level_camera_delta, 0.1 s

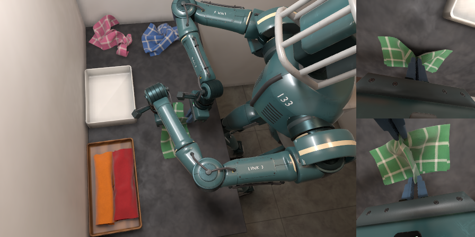R 103 995 459, -28 96 -8, -17 3 99, 11. L 3 972 436, 13 99 1, -16 1 99, 3. Camera 1063, 5 91 42, 100 -6 0

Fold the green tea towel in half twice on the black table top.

R500498500500500500511 L500504500501500500497
